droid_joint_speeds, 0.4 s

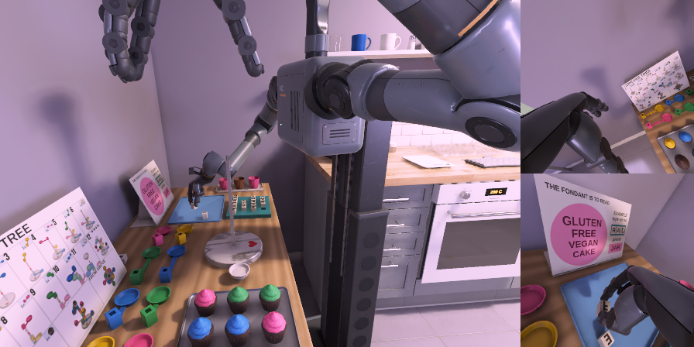R joints -3 64 -45 118 4 -75 133, 441 -343 77, 20 16 -97, 38 -92 -7, 5, tips 16 31 123, 25 61 124, 6 44 66, -13 41 58. L joints -23 81 67 122 95 -97 20, 392 464 571, 0 0 -100, -100 0 0, 96, tips 17 13 122, 29 -106 123, 6 -107 125, -18 -107 121. Torso joints 790. Base. Camera 395 752 549, -21 -93 -31, -97 23 -3

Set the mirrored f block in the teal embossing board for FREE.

[-0.36, 0.76, 0.00, 0.04, -0.30, 1.44, -0.49, 1.00, 0.000, 0.000, 0.000, 0.000, 0.000, 0.000, 0.000, 0.000, -0.006, 0.000, 0.002, -0.004, 0.00, 0.00, -0.01, -0.01, 0.00, 0.01, 0.00, 0.00, 0.000, 0.000, 0.000, 0.000, 0.000, 0.000, 0.000, 0.000, 0.000, 0.000, 0.000, 0.000, 0.000, 0.000, 0.000, 0.000]
